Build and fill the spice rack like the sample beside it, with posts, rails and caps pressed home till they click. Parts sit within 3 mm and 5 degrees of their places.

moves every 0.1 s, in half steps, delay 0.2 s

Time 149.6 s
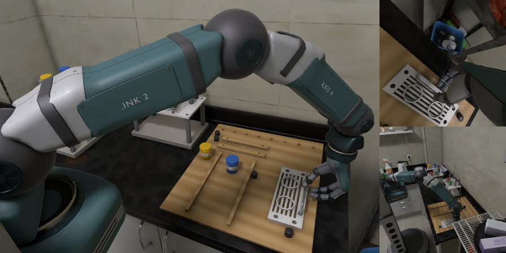C532 R573640378441577526567564461015t514530625i524560625m507560625e514531347

Rt502508499
hold
R497504502t502501498i500507500m499507500
R498500501t502500498
R498494501m500506500
R498486501t501499499
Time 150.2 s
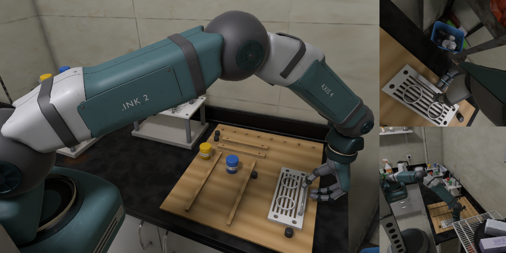C532 R574640377441577526567564461017t514529625i524561625m507561625e514532347

R498474501t500498500
R500464500t499498501
R499462498500508497500t499498501
R495466496499522496500
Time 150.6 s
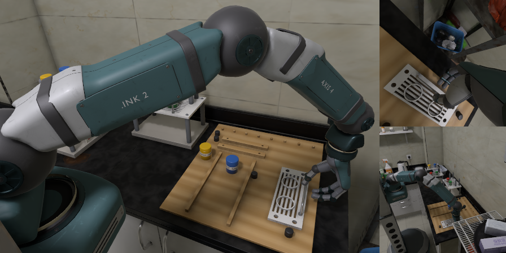C532 R573638378441577526567564461025t516528623i524567625m507568625e514529346

R491476494501536494500
R490490493501544494500
R490508493501546494500
R491524494501544494500
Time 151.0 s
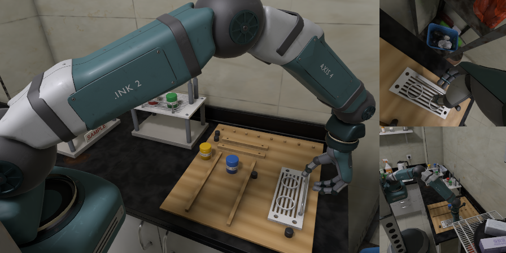C532 R573631377448578534562562452027t515526624i524567625m507568625e511521345

R490536500501532494500
R487540509
R487540517
R486534518500496500500
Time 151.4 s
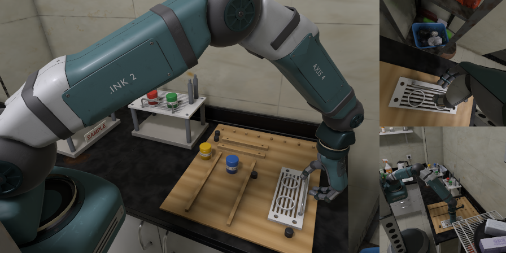C532 R571634377462580547549560437027t515526624i524567625m507568625e510518345

R489524515
R492516509500496500500
R496510505
hold
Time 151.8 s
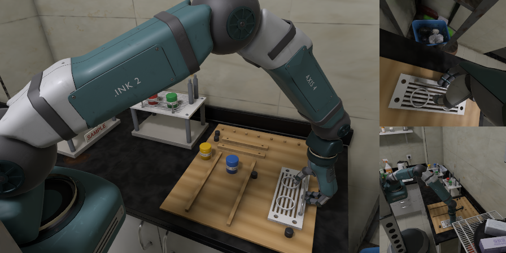C532 R569642380464580548548560436027t515526624i524567625m507568625e511522347

hold
hold
Rt500505500i500495500m500495500
hold
Ri500495500m500495500
